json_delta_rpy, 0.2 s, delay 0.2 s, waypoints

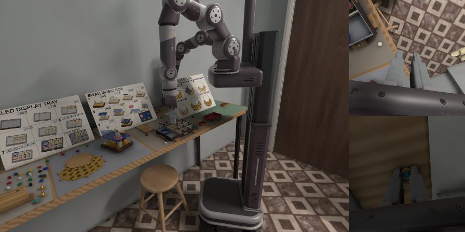R 464 -306 19, 0 -1 -100, -79 62 -1, 16. L 304 360 174, -1 -1 -100, -31 95 0, 17. Base. Camera 97 1113 497, 24 -90 -36, -97 -22 -7

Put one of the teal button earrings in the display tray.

{"right": {"position": {"x": 1.5, "y": -1.9, "z": 61.1}, "rotation": {"roll": 0.0, "pitch": -0.1, "yaw": 0.0}, "grip": 0.09}, "left": {"position": {"x": 0.2, "y": 0.5, "z": -0.2}, "rotation": {"roll": 0.2, "pitch": 0.0, "yaw": -0.9}}, "base": {"forward": 0.9, "left": 0.2, "turn_left": 0.1}}
